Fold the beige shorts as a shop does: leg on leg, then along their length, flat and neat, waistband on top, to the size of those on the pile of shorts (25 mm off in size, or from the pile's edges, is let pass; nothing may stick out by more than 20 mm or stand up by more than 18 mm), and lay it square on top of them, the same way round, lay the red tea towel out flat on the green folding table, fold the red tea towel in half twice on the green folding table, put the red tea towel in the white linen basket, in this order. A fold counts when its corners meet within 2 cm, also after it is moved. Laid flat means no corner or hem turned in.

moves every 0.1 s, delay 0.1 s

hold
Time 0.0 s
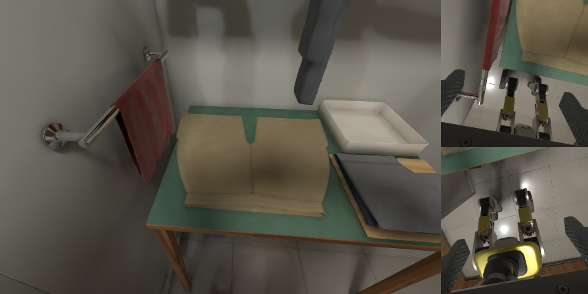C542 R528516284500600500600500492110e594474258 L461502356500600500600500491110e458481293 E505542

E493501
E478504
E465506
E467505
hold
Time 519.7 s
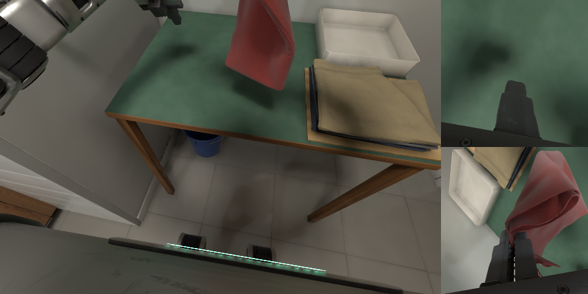C558 R516521349550579536436562454004e550491296 L468573406523583551597486479000e421540316 E509558

R500499500
hold
hold
hold
hold
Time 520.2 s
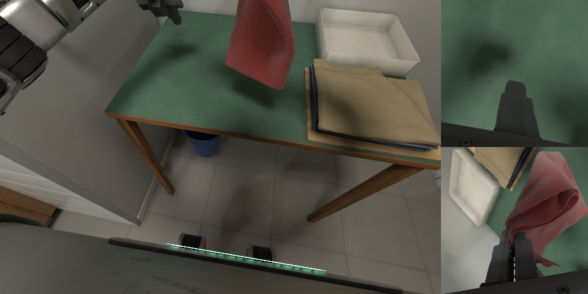C558 R516520349550579536437562454004e550491295 L468573406523583551597486479000e421540316 E509558

hold
hold
hold
hold
hold
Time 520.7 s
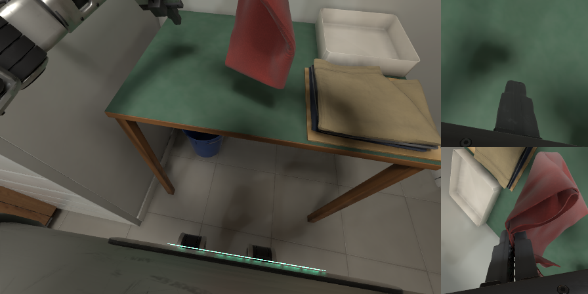C558 R516521349550579536437562454004e550491295 L468573406523583551597486479000e421540316 E509558

hold
hold
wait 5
B502500494
B505500484
B509500471
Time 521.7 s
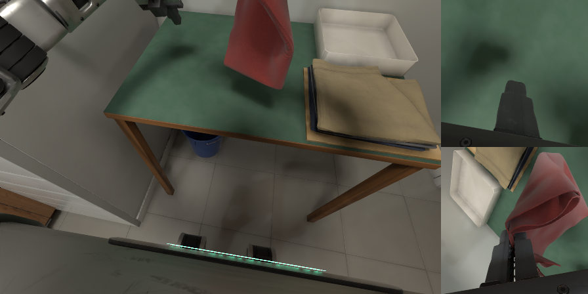C558 R516520349550578536437562454004e550491296 L468573407523583551597486479000e421540316 E509558

R501501501500501501500 L502500501 B512499460
R501500500 L502500501 B516499450
R502500500 B518499441
B520499433
L501500500 B522499428
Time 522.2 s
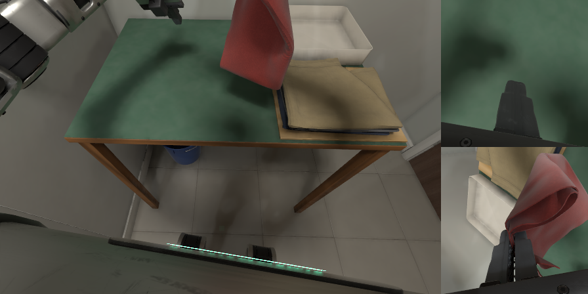C558 R516521349550579536436562454004e549491296 L468573407523583551597486479000e419540313 E509558

L502500500 B524499425
B524498424
B523498424
B522498427
B520499433
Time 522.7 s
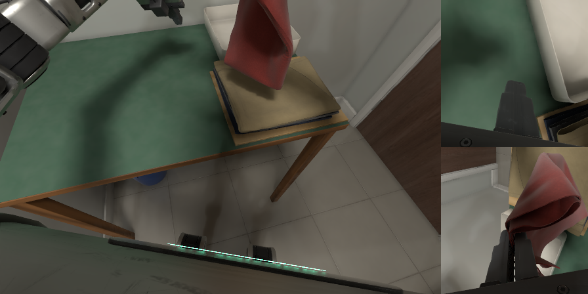C558 R516521349550579536436561454004e549491296 L469573407523583551597486479000e419540313 E509558

B518499440
B516499448
L499499499 B513499458
B510500469
L498500500 B506500481
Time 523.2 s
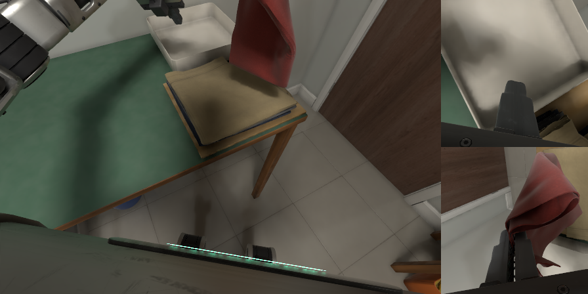C558 R516521349550579536436561454004e550491295 L468573407522583551597487479000e420540315 E509558

R498500499 L498500500
B501500506
L499499499 B504500517
R499500501 B508500527
R499500502 L499501501 B511501537
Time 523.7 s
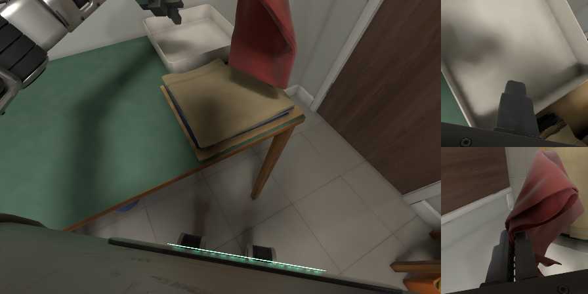C558 R516521349550579536436562454004e551491295 L468573407523583551597487479000e422540317 E509558

L498501500 B514501547
B516501555
R499500500500499500500 B518501562
L500500500 B520501568
B521501573
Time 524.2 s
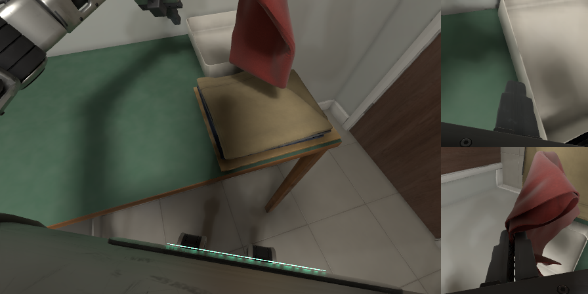C558 R515521349550579536436561454004e552491293 L467573407523583551597486479000e423540317 E509558

L499500500 B522501577
B523502579
B523502579
B522502578
B521501575
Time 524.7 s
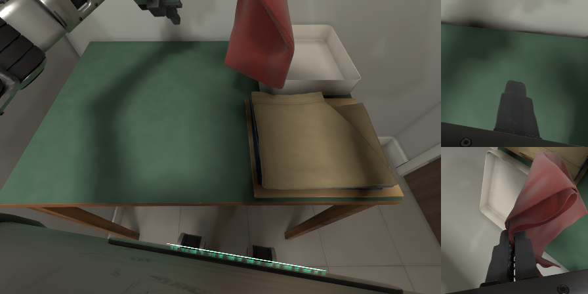C558 R515521349550579536436561454004e552491292 L467573406523583551597486479000e423540317 E509558

B520501571
B519501565
B517501559
B514501551
L501500500 B512501542
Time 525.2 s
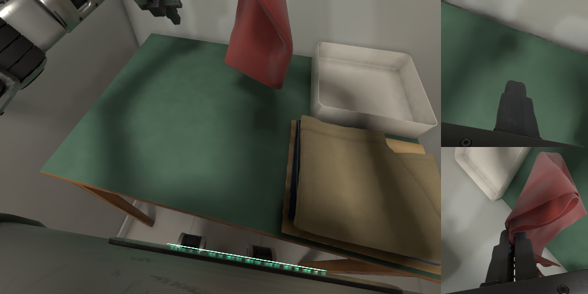C558 R515521349550579536436561454004e551491293 L467573406523583551597486479000e422540317 E509558

B509500532
R501500500 B506500521
L502499500 B503500510
R502500499
hold
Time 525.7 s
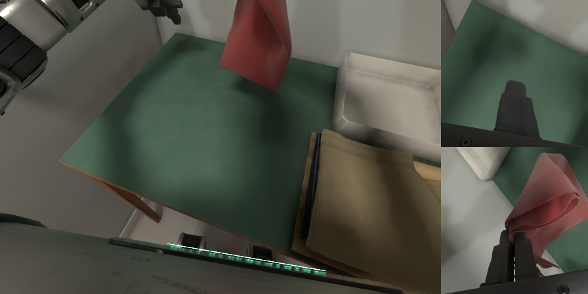C558 R515521349550579536436562454004e551491295 L468573407523583551597486479000e421540316 E509558

hold
R499500500
hold
hold
hold
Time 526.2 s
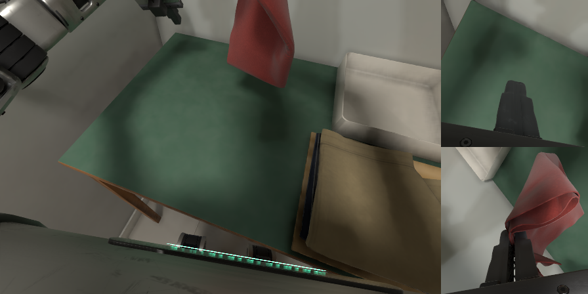C558 R516521349550579536436561454004e551491295 L468573407523583551597486479000e421540316 E509558

hold
E493497
E471484
E439465
E407447
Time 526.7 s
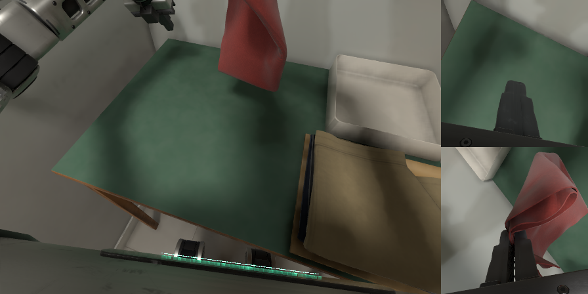C556 R508521349547579539439561450004e547491298 L457574404519583552598486485000e416540311 E505556

E388436
E385434
E401443
E433462
hold
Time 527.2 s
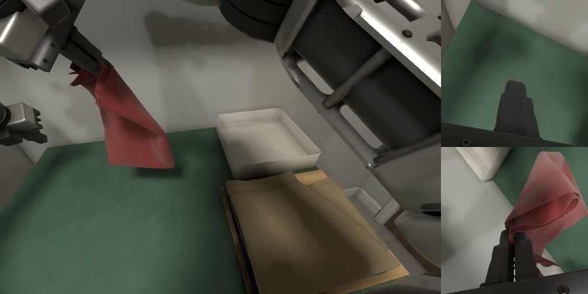C538 R446527333519579558475561425004e506497310 L374579353489583554591486539000e388546252 E473538

hold
hold
hold
hold
hold
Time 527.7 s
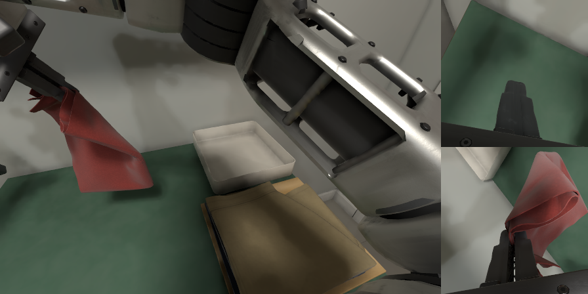C535 R438528328515579560481561423004e500498310 L364580342485583553588486546000e387547243 E469536

hold
hold
hold
hold
hold
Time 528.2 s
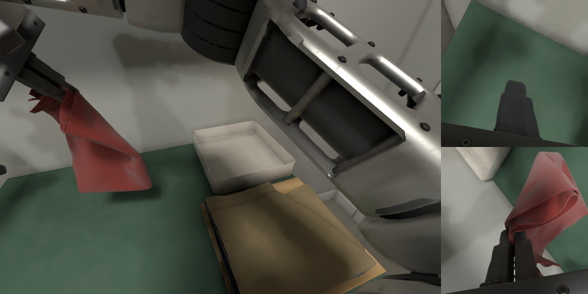C535 R438528328515579560481561423004e500498310 L364580342485583553588486546000e387547243 E469536

hold
hold
hold
hold
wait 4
R504500504500501500500
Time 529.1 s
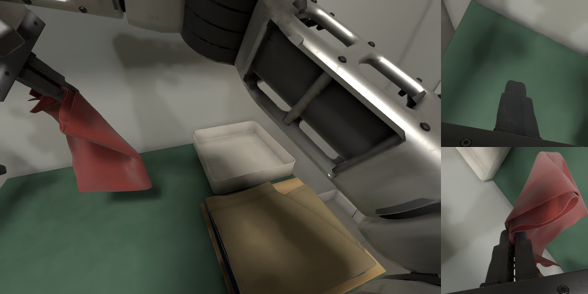C535 R438528328515579560481561423004e500498310 L364580342485583553588486546000e387547243 E469536

R508501507500503500500e507496503
R511502510499504500500e510492503
R511501510499504500500e511490502
R512501510499504500500e511491502
R513501511499504500500e511491501
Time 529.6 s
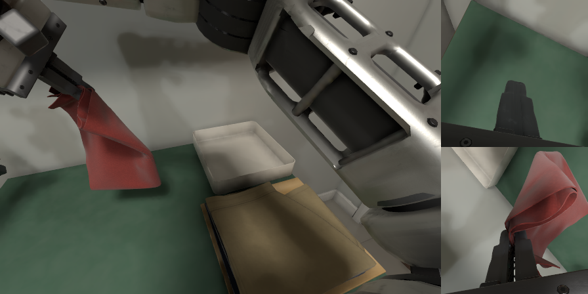C535 R443528332518579558476561424004e503495312 L364580342485583553588486546000e387547243 E469536

R513502512499505501500e512491501
R514501513499505501500e512490501
R515502513499505500500e512490501
R516502514499506500500e512491501
R517502514499506500500e512492501
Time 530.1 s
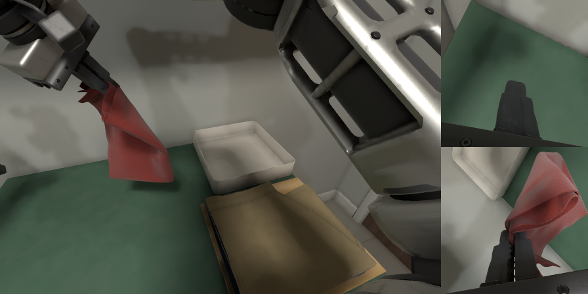C535 R451529339523580555469559426004e510490312 L364580342485583553588486546000e387547243 E469536

R518501515499506500500e512496504
R518501515499506500500e512500507
R519502516499507501500e513501508
R520502516500507501500
R521502516499507500500
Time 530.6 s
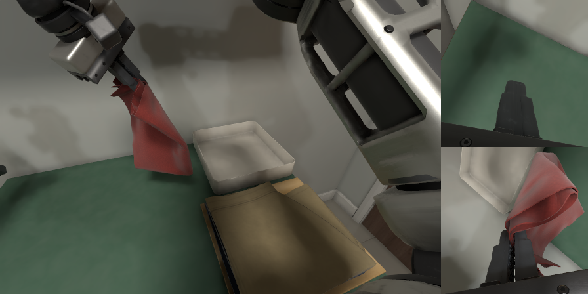C535 R461530348528582550459558429004e517488315 L364580342485583553588486546000e387547243 E469536

R521502516499507500500
R521502517499508500500
R522501517499508500500
R522501517499508501500
R523502517499508501500e514501505
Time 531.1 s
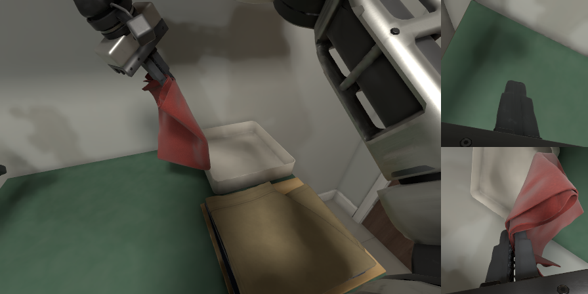C535 R473531357535583544449556435004e524490319 L364580342485583553588486546000e387547243 E469536

R523502517499508501500e514500504
R523501517499508501500
R524501517499509501500
R524501517499509501500
R523501518500508501500
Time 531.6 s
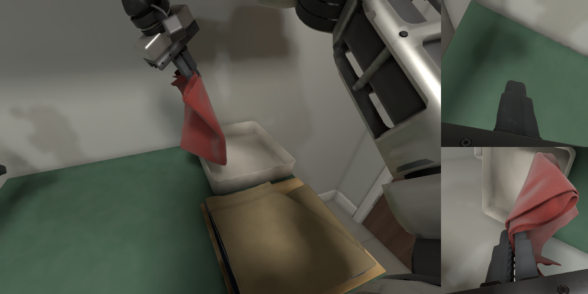C535 R486532366539584536438554443004e531491322 L364580342485583553588486546000e387547243 E469536

R523501517500508501500
R524501516499509502500
R524500516499509502500e510502502
R524500516499508501500e508501501
R522500514499508501500
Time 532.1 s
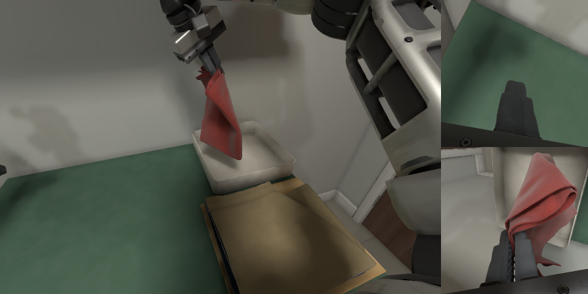C535 R499532375542586529428551453004e538494325 L364580342485583553588486546000e387547243 E469536

R522501513499508501500
R523502513499508501500
R523502512500508501500
R522502511500507502500
R521503510499506502500
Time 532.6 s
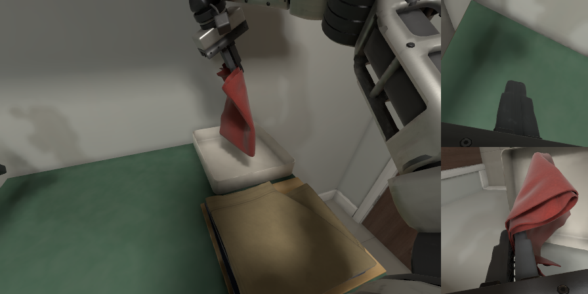C535 R511533382544587521421549463004e542496326 L364580342485583553588486546000e387547243 E469536

R520504510499506502500
R519505509499506503500
R518506509499506503500
R518507508500506503500e508502502
R517507508500506502500
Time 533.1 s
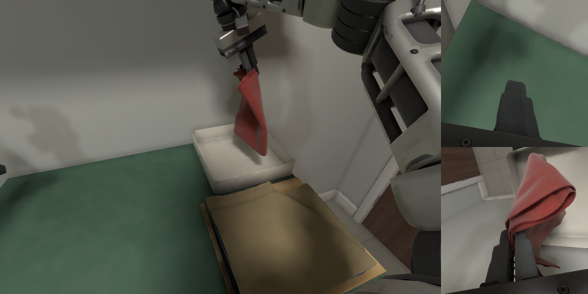C535 R522536387542590514415544471004e547499328 L364580342485583553588486546000e387547243 E469536

R516507507499505502500
R515507506499504502500
R515507506500504502500
R513507505500504502500
R512507505499504502500
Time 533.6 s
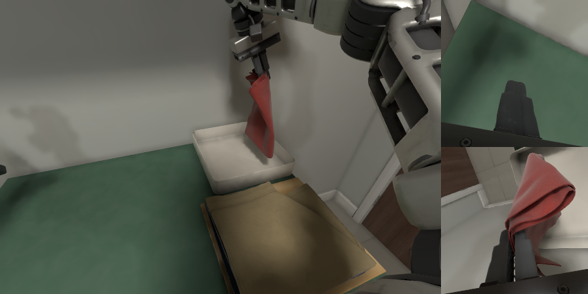C535 R530540391539592510411540479004e551501328 L364580342485583553588486546000e387547243 E469536

R511506504499504502500
R510505503500503502500
R507503502500502501500
hold
hold
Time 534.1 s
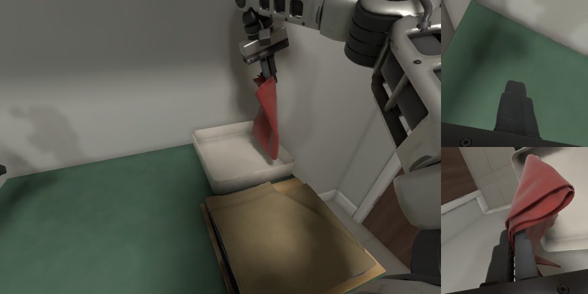C535 R535543393537593507409537483004e554503329 L364580342485583553588486546000e387547243 E469536

hold
hold
hold
hold
hold
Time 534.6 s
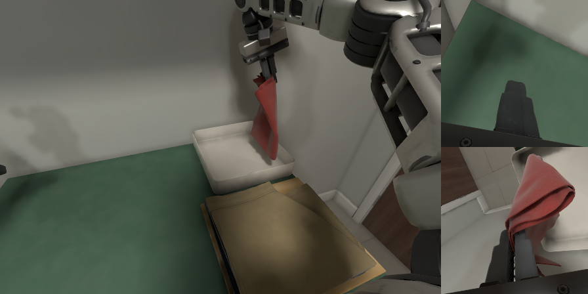C535 R535543393537593507409538483004e554503329 L364580342485583553588486546000e387547243 E469536

hold
hold
hold
hold
hold
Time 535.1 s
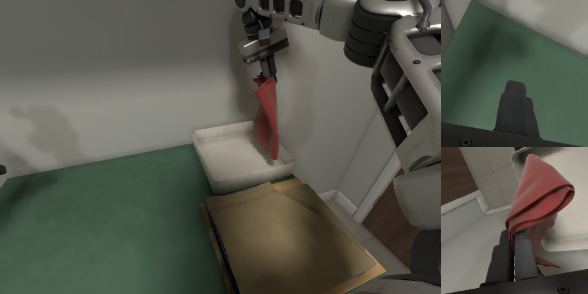C535 R535543393537593507409538483004e554503329 L364580342485583553588486546000e387547243 E469536

hold
hold
hold
hold
hold
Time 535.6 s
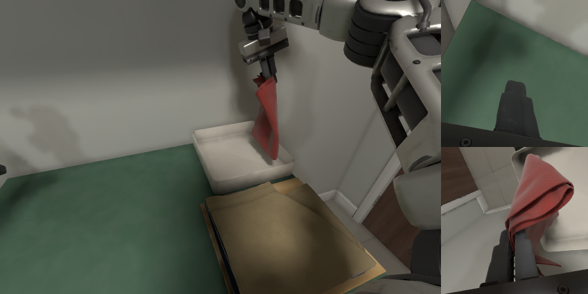C535 R535543393537593507409538483004e554503329 L364580342485583553588486546000e387547243 E469536

hold
hold
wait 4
R502501501
R505502502500501501500
R507504503500501502500
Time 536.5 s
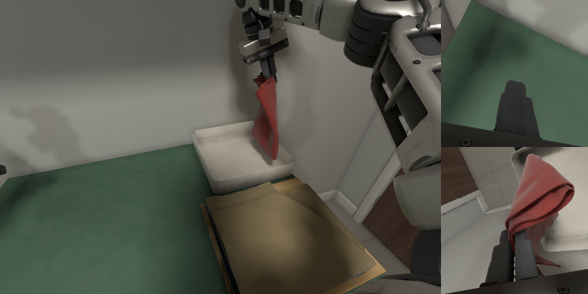C535 R536543393537593507409538483004e554503329 L364580342485583553588486546000e387547243 E469536

R507504503500501502500
R508505503500501502500
R508506503499501502500
R507507502499501502500
R506507502500501502500
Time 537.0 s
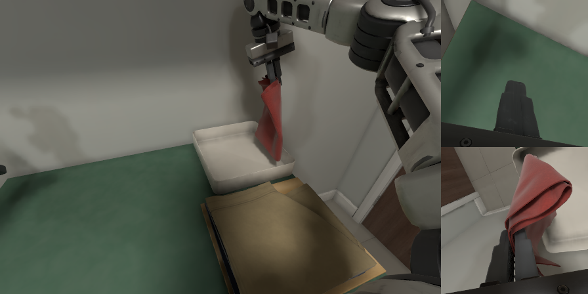C535 R540545394534594506407534485004e556505329 L364580342485583553588486546000e387547243 E469536

R506508502500501502500
R505509502500501503500
R504511502500501503500
R504512501499502502500e504503499
R502513501499502502500e502503500
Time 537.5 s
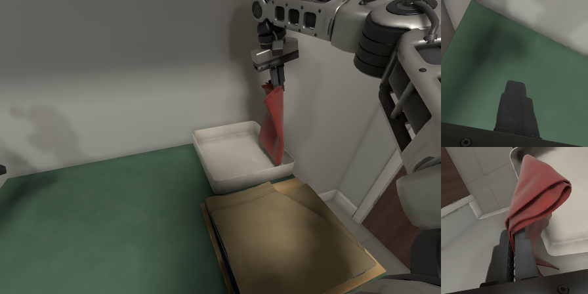C535 R543550395530595505406530486004e560508330 L364580342485583553588486546000e387547243 E469536

R499512500500501502500e504503500
R496512498500500502500
R492510497500500502500
R489509496
R488509496500500501500
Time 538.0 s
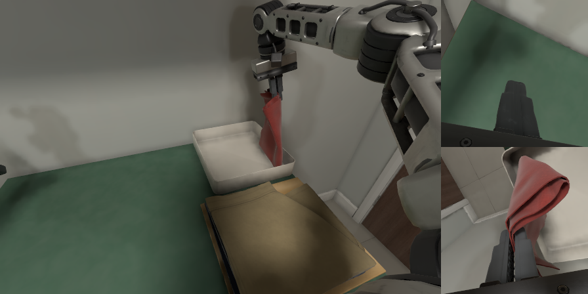C535 R541557395526596504404527487004e561510330 L364580342485583553588486546000e387547243 E469536

R488508496500500502500
R488508497
R489508497
R489508497499500501500
R490508497
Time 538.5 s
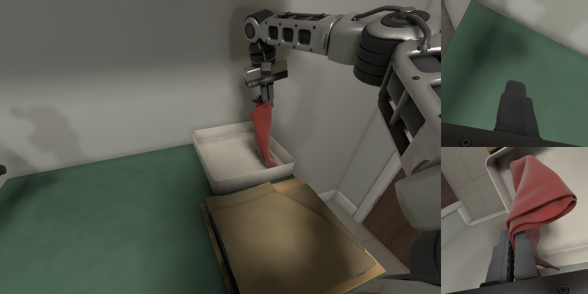C535 R535562393525597504404525487004e561511330 L364580342485583553588486546000e387547243 E469536

R490508498500500502500
R491507498
R492507497
R492507498500500501500
R493507498
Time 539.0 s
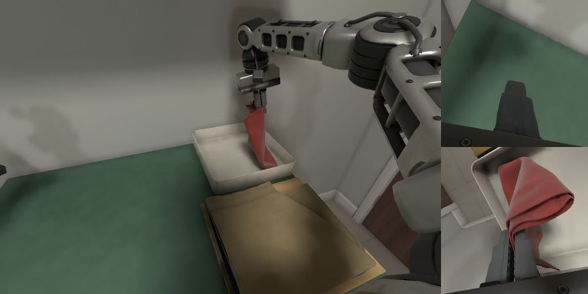C535 R530566392523597503403523487004e559513331 L364580342485583553588486546000e387547243 E469536

R494507498500500501500
R494506498
R495505499500500501500
R495504499
hold
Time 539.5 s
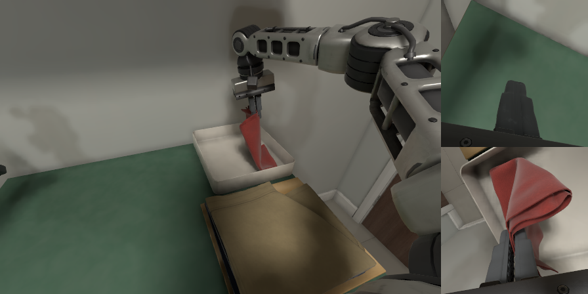C535 R527569391521598503403522487004e559514332 L364580342485583553588486546000e387547243 E469536

R499501500
hold
hold
hold
hold
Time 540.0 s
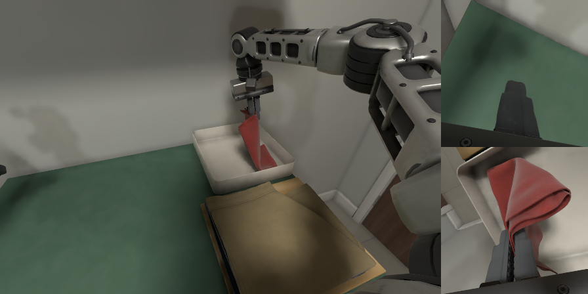C535 R526570391521598503403521487004e559514332 L364580342485583553588486546000e387547243 E469536

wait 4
R498502500500501501500
R497505500499502501500
R495508500499502501500
R494509500500502501500e497501500
R494510500500502502500e497501501
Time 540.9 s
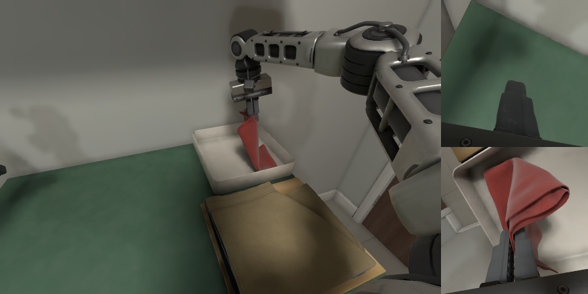C535 R525572391520598502403520489004e557515332 L364580342485583553588486546000e387547243 E469536

R493509500500502502500
R492510500500502502500
R491511500500503502500
R491511500
R491510500500502501500
